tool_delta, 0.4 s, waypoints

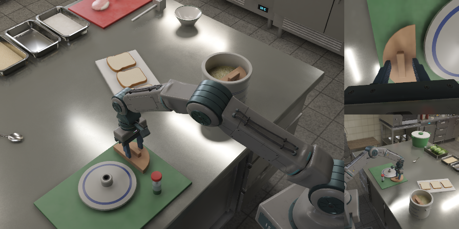R -129 1110 914, 6 100 -7, -69 0 -72, 47. Base. Camera 1159, 0 71 70, 100 0 0

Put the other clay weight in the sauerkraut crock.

R500500499500500500453 B500500500
